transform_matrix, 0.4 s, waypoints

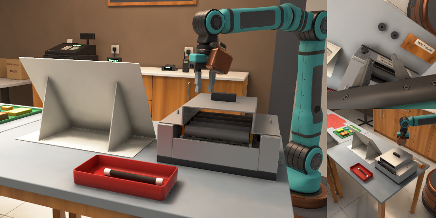R 648 -132 149, 0 0 -100, -95 31 0, 42. Camera 1440 533 296, -66 -73 -21, -75 67 3
matrix: -0.311 -0.950 0.002 0.648 -0.950 0.311 0.004 -0.132 -0.004 -0.001 -1.000 0.149; gripper: 0.042

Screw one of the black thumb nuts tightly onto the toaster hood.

matrix: 0.327 -0.945 0.001 0.619 -0.945 -0.327 0.001 -0.178 -0.001 -0.001 -1.000 0.069
